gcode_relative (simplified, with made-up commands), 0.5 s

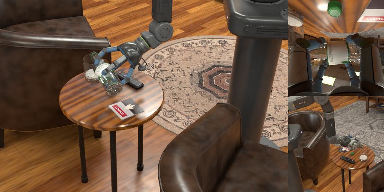R 563 193 606, 75 43 -51, -9 82 56, 78, tips 0 -48 146, 49 -4 146, -2 46 146, -47 5 146. Camera 354 1509 1433, 4 -82 -57, -100 -7 2

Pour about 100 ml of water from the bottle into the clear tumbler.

G91 G1 X-0.7 Y-0.2 Z2.2 A1.7 B0.5 C0.0 S63.3
